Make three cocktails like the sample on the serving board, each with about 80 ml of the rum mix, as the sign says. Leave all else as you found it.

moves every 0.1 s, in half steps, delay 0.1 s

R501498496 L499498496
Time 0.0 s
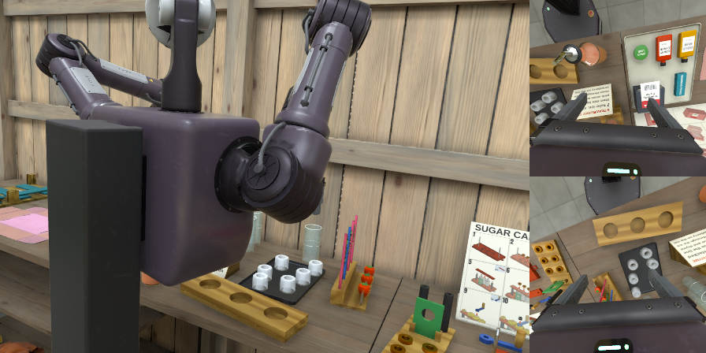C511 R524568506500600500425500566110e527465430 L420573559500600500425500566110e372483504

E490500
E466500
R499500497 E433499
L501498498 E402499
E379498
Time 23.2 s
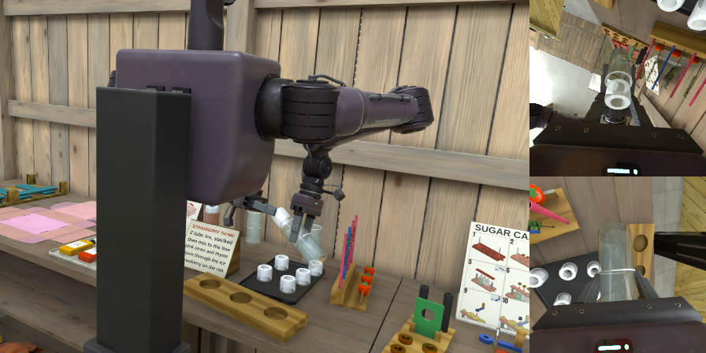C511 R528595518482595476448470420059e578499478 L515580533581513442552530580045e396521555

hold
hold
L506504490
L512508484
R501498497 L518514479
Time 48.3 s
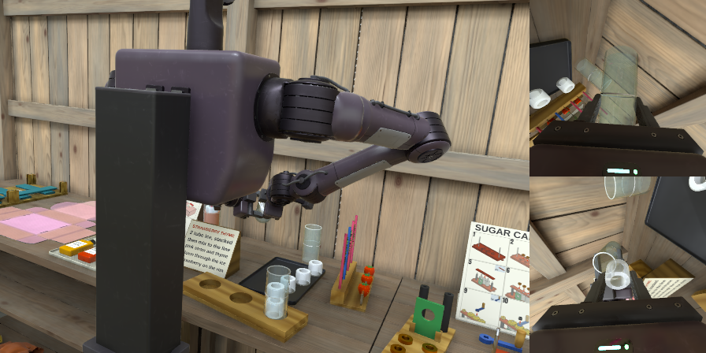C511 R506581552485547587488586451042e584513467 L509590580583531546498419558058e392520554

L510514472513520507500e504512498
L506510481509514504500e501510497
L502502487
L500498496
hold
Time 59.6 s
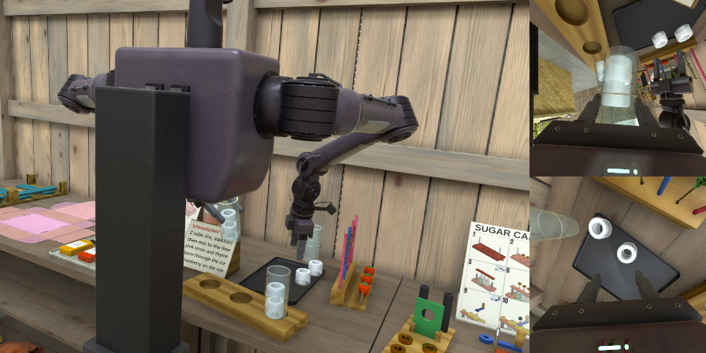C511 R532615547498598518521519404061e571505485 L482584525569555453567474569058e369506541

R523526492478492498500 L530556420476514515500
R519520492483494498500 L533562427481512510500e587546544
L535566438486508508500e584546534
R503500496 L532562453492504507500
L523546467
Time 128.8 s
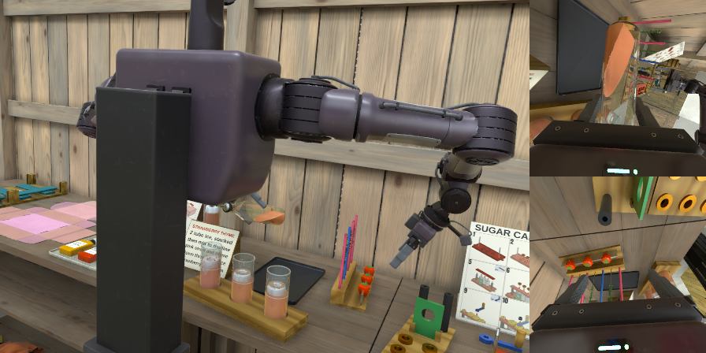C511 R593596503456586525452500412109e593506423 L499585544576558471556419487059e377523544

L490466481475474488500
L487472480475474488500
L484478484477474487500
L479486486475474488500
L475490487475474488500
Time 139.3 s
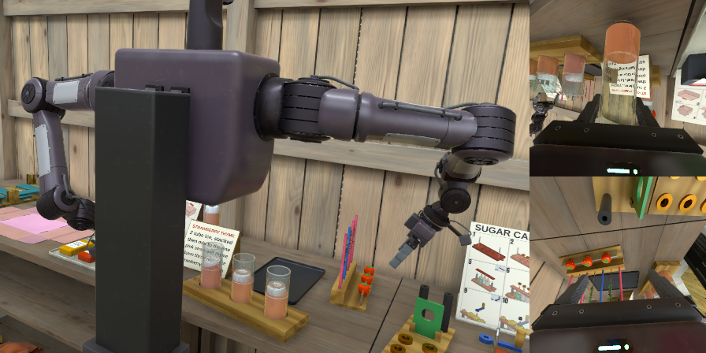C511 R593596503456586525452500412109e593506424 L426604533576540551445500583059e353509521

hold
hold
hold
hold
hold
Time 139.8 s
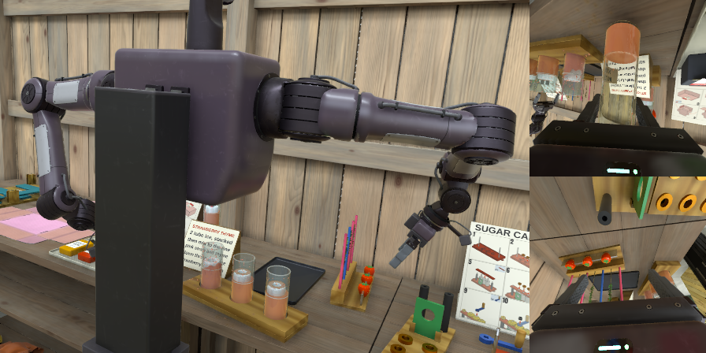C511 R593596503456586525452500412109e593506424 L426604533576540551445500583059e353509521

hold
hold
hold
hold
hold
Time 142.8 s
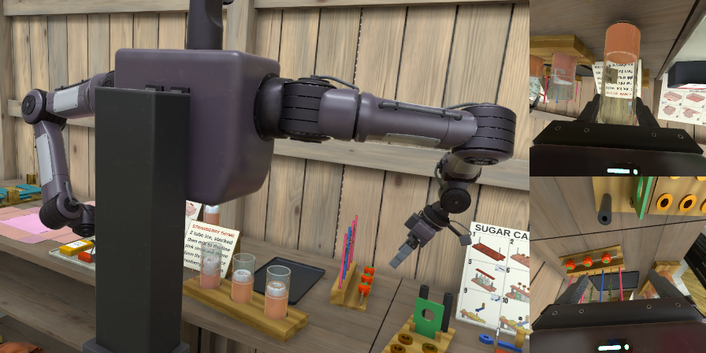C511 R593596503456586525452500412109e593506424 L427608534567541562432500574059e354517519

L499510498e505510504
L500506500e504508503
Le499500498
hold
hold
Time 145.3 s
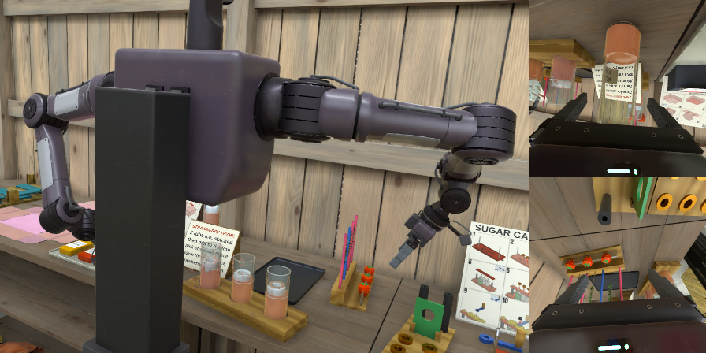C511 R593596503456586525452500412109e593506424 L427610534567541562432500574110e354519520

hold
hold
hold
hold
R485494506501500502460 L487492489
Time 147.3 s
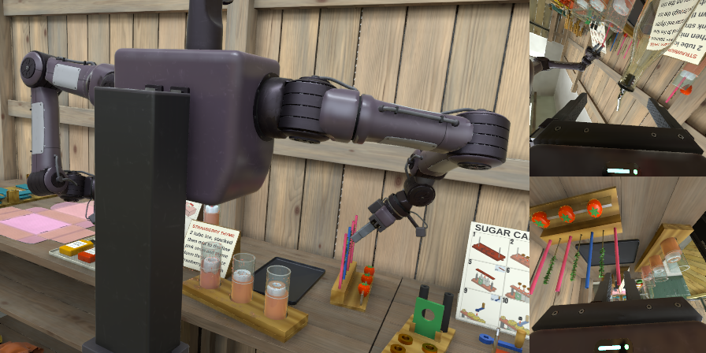C511 R567589518440574529456500410021e593509428 L425567533598498518484536592110e353493521

L529450541492524473500
L533458553493526474500
L541472567491526480500
L549486578490522485500
L560498581491516491500
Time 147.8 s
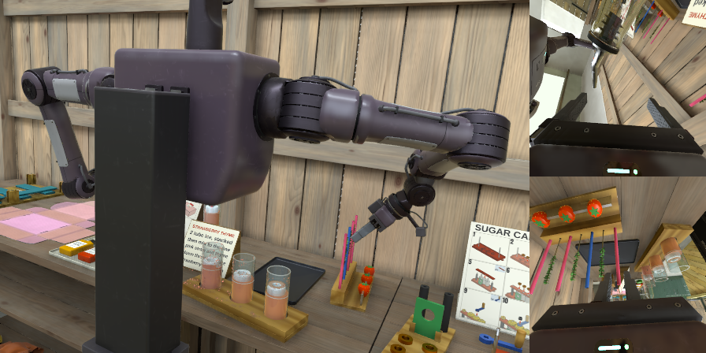C511 R567589518440574529456500410021e593509428 L435556548597476495516544589110e353501522

L570504578494512501500
L583512564496504514500
L592518548496498522500
L593530525498494530500
L588540511501490536500
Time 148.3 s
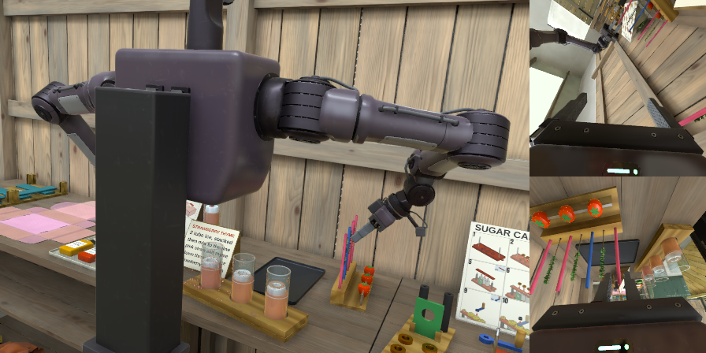C511 R567589518440574529456500410021e593509427 L458559567598484489517550585110e357512526

L573550504503488539500
L556556502503488539500
L542558502503488539500
L535554502505488538500
L528552501505486538500
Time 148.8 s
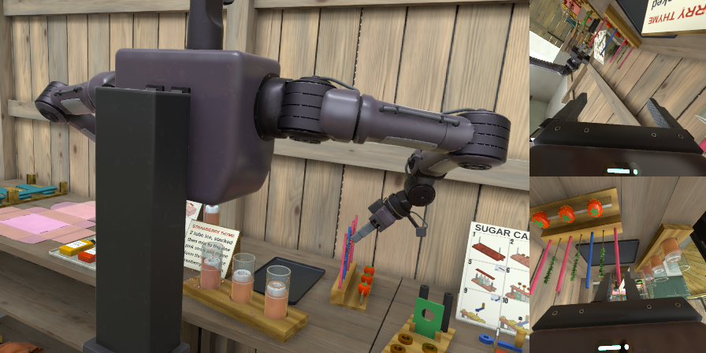C511 R567589518440574529456500410021e593509427 L475573569598518500491550586110e358512528

L524550503505486538500e514506517
L520548503504488537500
L518544504506488536500
L515546503504486537500
L514542504503486535500
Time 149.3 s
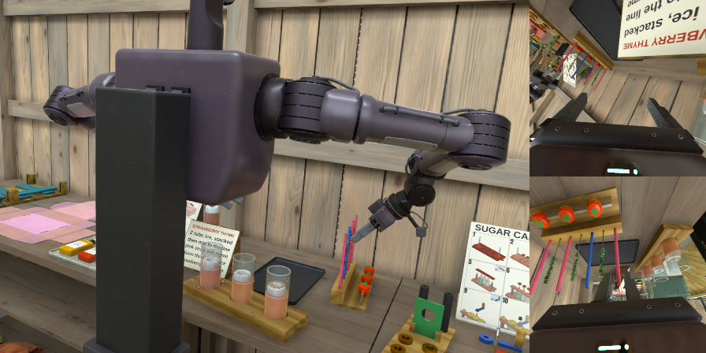C511 R567589518440574529456500410021e593509427 L482587571585551513464538585110e361514532

L513540502501488536500
L510536497498492535500
L507522487488500529500
L503508476477508524500
L500500470472512520500
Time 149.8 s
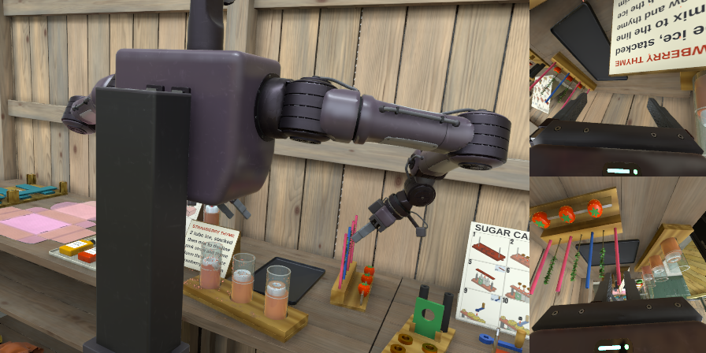C511 R567589518440574529456500410021e593509427 L485596570565575514450529582110e369520539

L498498471474512514500
L497496477478510510500
L496496484486506508500
L498498492
L498500496498502501500
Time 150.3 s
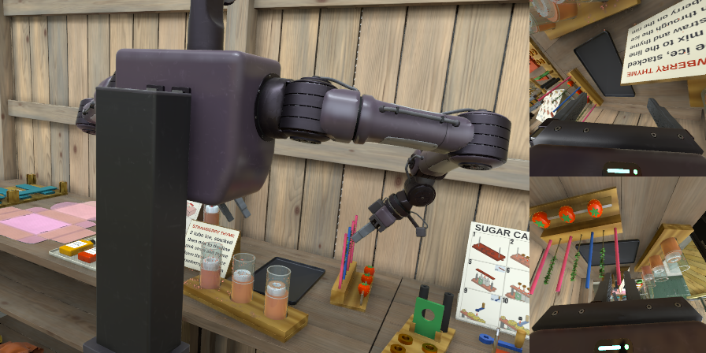C511 R567589518440574529456500410021e593509427 L485596564557582494453539579110e376521544

hold
hold
hold
hold
hold
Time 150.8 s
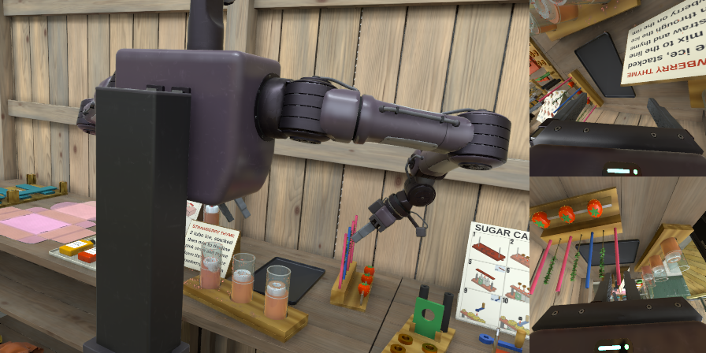C511 R567589518440574529456500410021e593509427 L485596564557582493453539579110e376521545

R499500498
hold
R499498498
R499498498
hold
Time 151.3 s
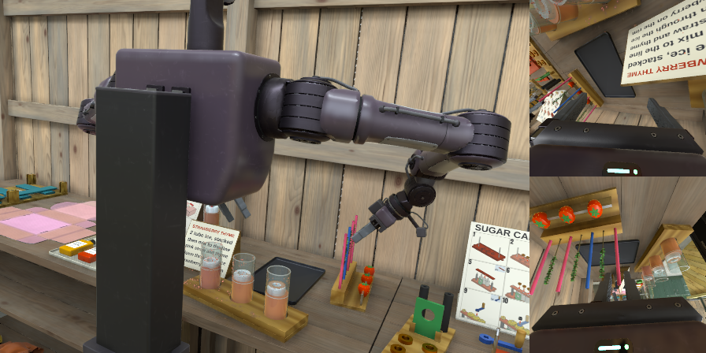C511 R568590518440574529456500410021e593509427 L485596564557582493453539579110e376521545

hold
hold
hold
hold
hold
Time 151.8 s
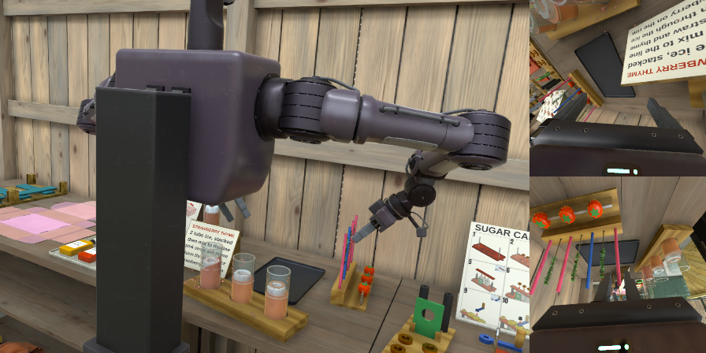C511 R568590518440574529456500410021e593509427 L485596564557582493453539579110e376521545

hold
hold
hold
hold
hold
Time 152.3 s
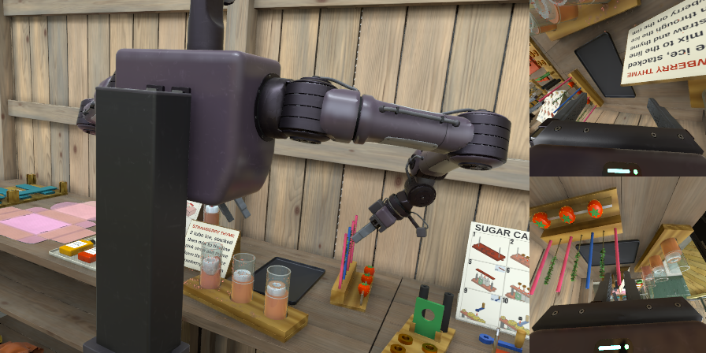C511 R568590518440574529456500410021e593509427 L485596564557582493453539579110e376521545

hold
hold
hold
R489506501502502499500
R481516506e501502511
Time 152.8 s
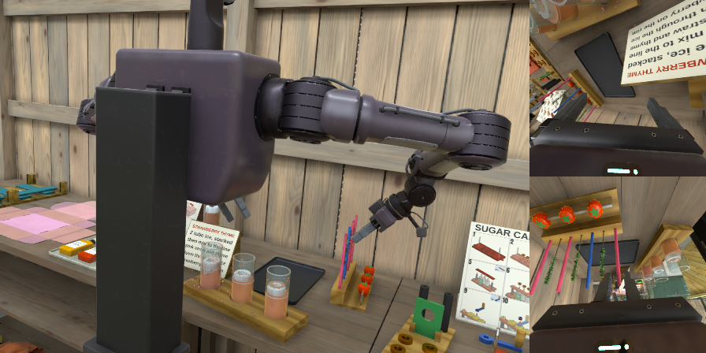C511 R567590518440574530456500410021e593509427 L485596564557582493453539579110e376521545

R473528508
R470532512
R472530511
R479522507
R489510501
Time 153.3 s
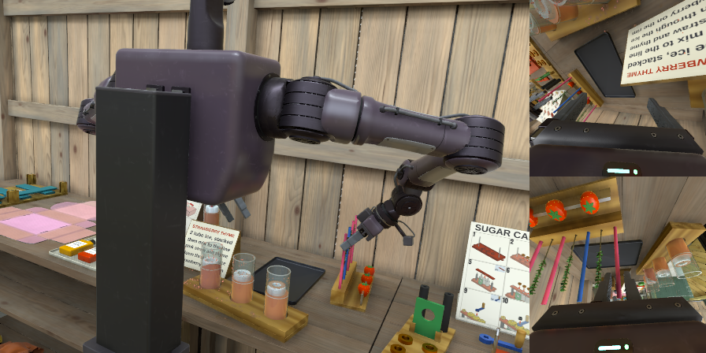C511 R561597521440574530455500411021e593512430 L485596564557582493453539579110e376521545

hold
R499498498
R499498498500500500487
hold
hold
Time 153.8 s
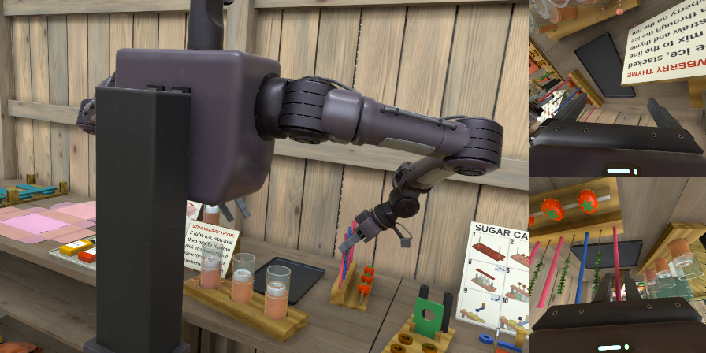C511 R560598521440574530455500411021e593512431 L485596564557582493453539579110e376521545

hold
hold
hold
hold
hold
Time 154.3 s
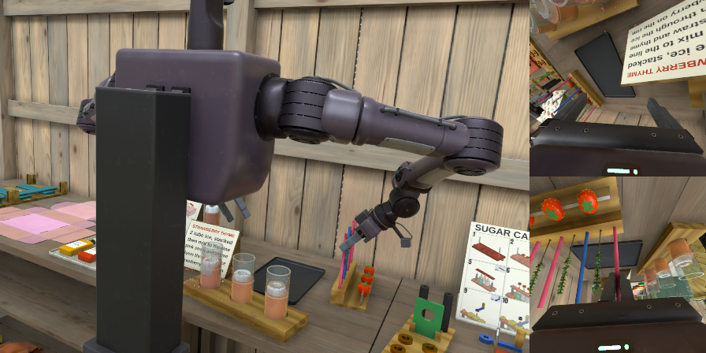C511 R560598521440574530455500411007e593512431 L485596564557582493453539579110e376521545

L499498498
hold
hold
hold
R499486498
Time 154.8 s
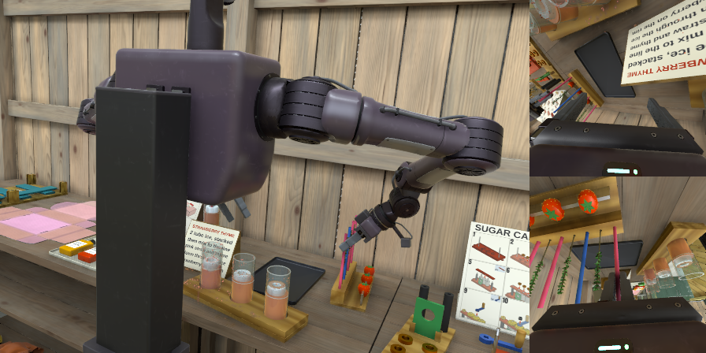C511 R560598521440574530455500411007e593512431 L485596564557582493453539579110e376521545

R497468499
R497448499
R496436497
R485434497
R470440498499498498500
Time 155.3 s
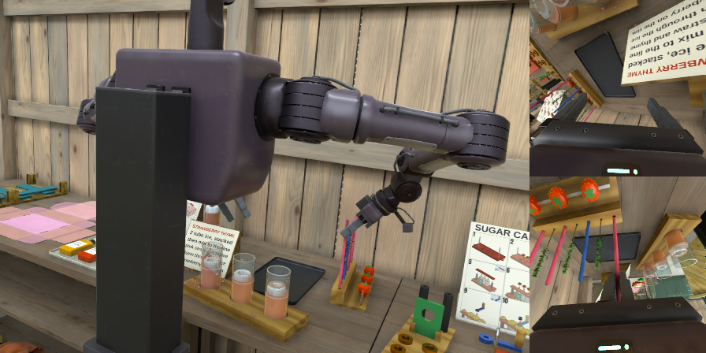C511 R560586521440574531455500411007e593509428 L485596564557582493453539579110e376521545

R440454498499494498500
R413464499499494498500
R400468500499494498500e502494520
R399468498499494498500e500490525
R398468496
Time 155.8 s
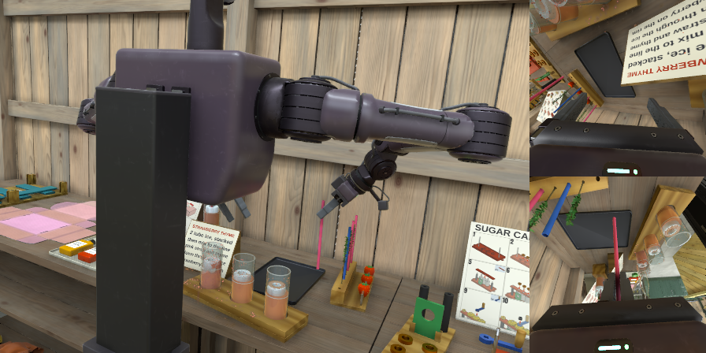C511 R539575521441576527459500409007e593507428 L485596564557582493453539579110e376521545

R399468498500496500500
R401468497
R401466497500498500500
R401468497500498500500
R401468497500498500500e492492573
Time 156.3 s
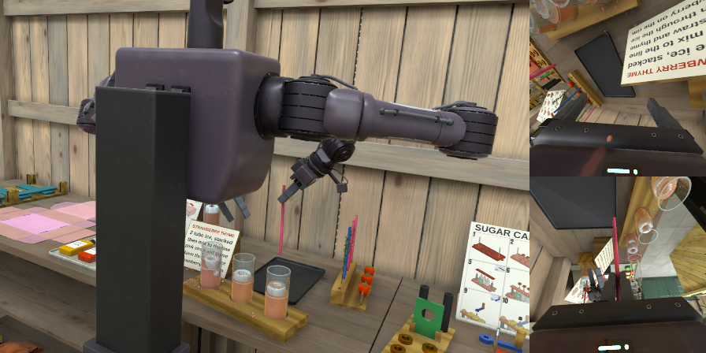C511 R511566521440576525462500408007e593507438 L485596564557582493453539579110e376521545

R401470497500498500500
R401472497500498500500
R399478498500498500500
R400488500
R402500501
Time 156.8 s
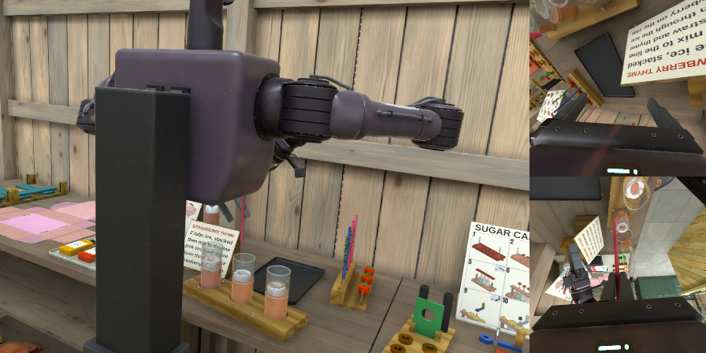C511 R483559521441577524463500407007e588506461 L484596564557582493453539579110e376521545

R411506500
R437506498e462502555
R464504497
R486500496
R497498495
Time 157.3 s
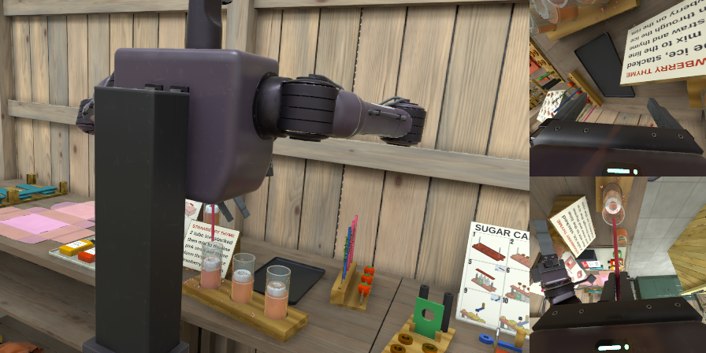C511 R465561522441577524463500407007e577507479 L484596564557582493453539579110e376521545

hold
hold
hold
hold
R501500497
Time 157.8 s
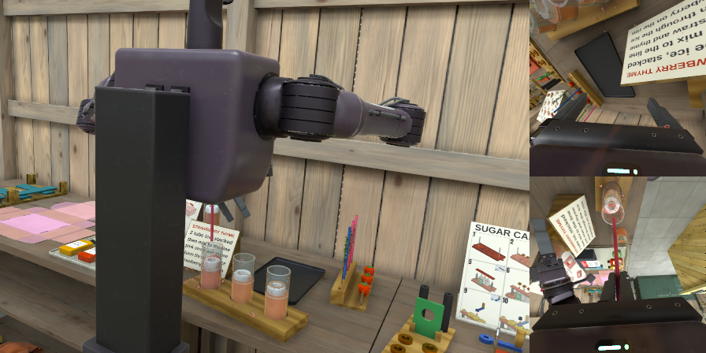C511 R465561522440577524463500407007e576507480 L484596564557582493453539579110e376521545

hold
hold
hold
hold
hold
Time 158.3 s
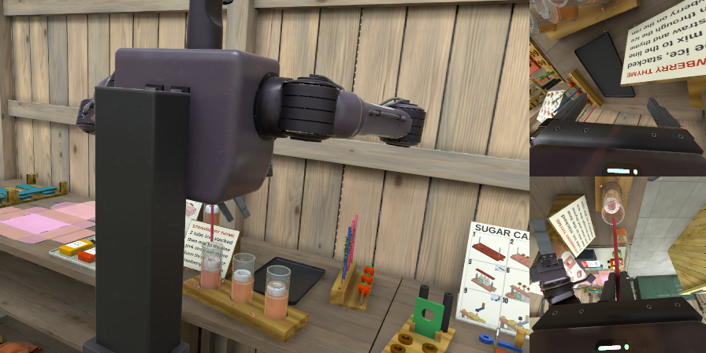C511 R465561522440577524463500407007e576507480 L484596564557582493453539579110e376521545

hold
hold
hold
hold
hold
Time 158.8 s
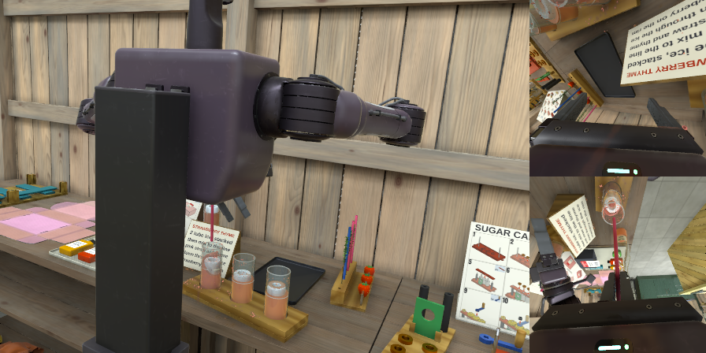C511 R465561522440577524463500407007e576507480 L484596564557582493453539579110e376521545

hold
hold
hold
hold
R503514496
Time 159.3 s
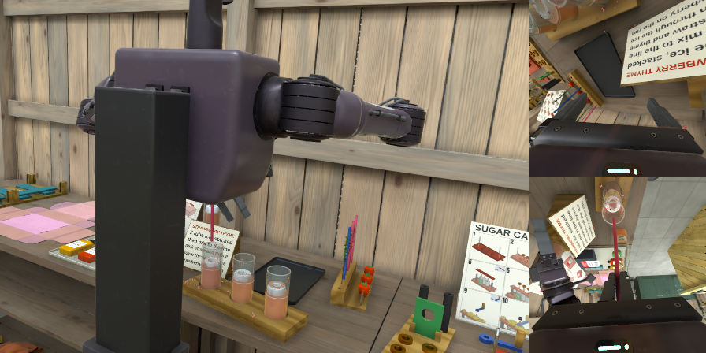C511 R465561522440577524463500407007e576507480 L484596564557582493453539579110e376521545

R504530495
R505548497
R505560497
R503560496500498500500
R500556496499498498500e494524501
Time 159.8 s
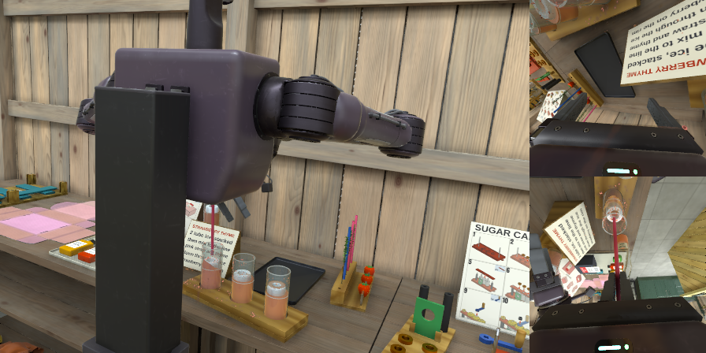C511 R466573521440577523464500407007e577513478 L484596564557582493453539579110e376521545

R497560499500500496500e489522508
R496562500499500494500
R496562500499500494500
R496554497497500495500
R498540496
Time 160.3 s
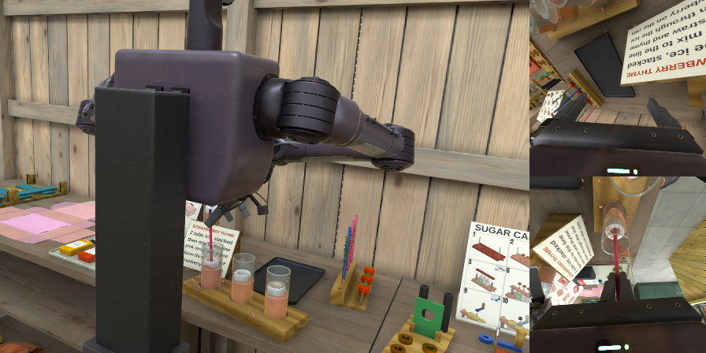C511 R465590522444580522464500407007e573521480 L484596564557582493453539579110e376521545

R499526498501500497514
R501514497
hold
hold
hold
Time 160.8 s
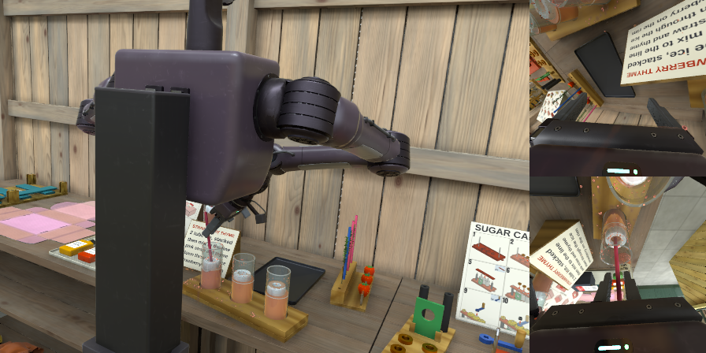C511 R464595522445581521464500407021e571524481 L484596564557582493453539579110e376521545

hold
hold
hold
R503498496
hold
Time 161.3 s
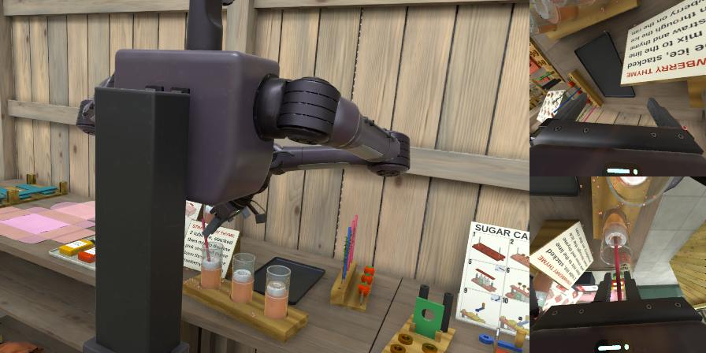C511 R464595522445581521464500407021e571524481 L484596564557582493453539579110e376521545

R503498496
hold
hold
R509488495
R519476492
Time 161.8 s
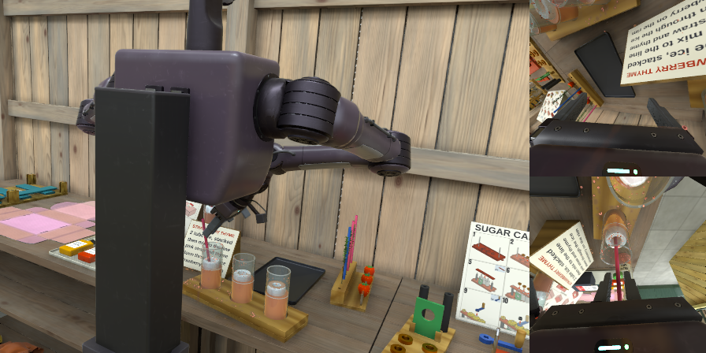C511 R465595522445581521464500407021e572524480 L484596564557582493453539579110e376521545

R534458486500502500500
R551448486499504498500e536458469
R575460500494506494500e536452467
R593484516492510489500e530460468
R602494524490514485500e525466471
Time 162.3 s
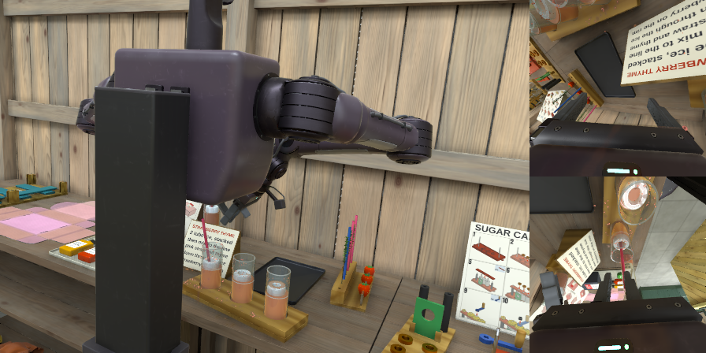C511 R480585521449583521461499408021e580516473 L484596564557582493453539579110e376521545

R604496523489516483500e521468472
R603496522486520483500e515468481
R603498522486522483500e508472489
R601500523485522481500e504472495
R601502527485522481500
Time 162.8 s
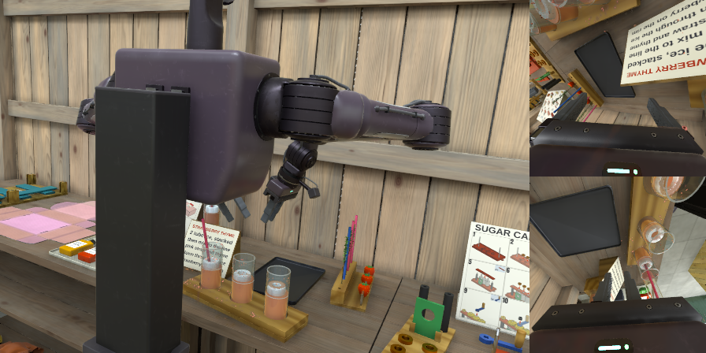C511 R508584528466592518444496417021e585507466 L484596564557582493453539579110e376521545

R601502532485522481500
R600502533486520483500
R598504533487518484500
R596504534490518485500e489480522
R596504534490516485500e483466527
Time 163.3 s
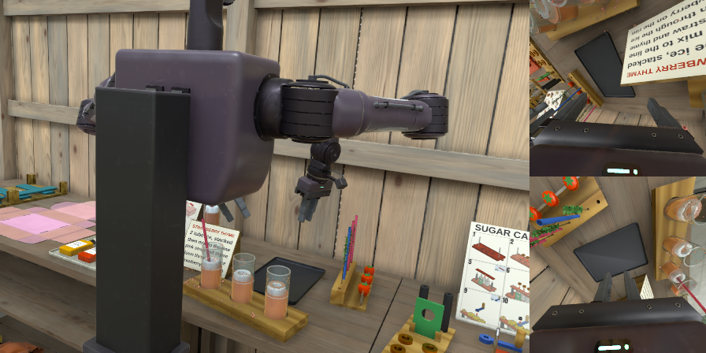C511 R536585538484598510428496430021e584502468 L484596564557582493453539579110e376521545

R596504534491516487500e481472528
R596504534492514489500e475478534
R596502534493512490500e471476539
R591504533494512489500e471490539
R579504528495510491500e469500539
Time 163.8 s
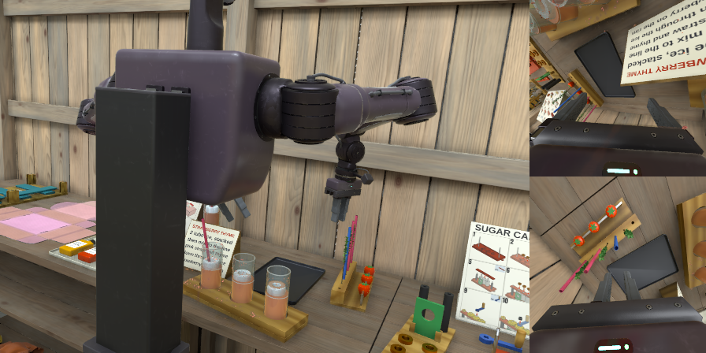C511 R563587548496600502419498441021e579494476 L484596564557582493453539579110e376521545

R558504519496506493500e474506532
R535500510498504496500
R514500501
R504498498
hold
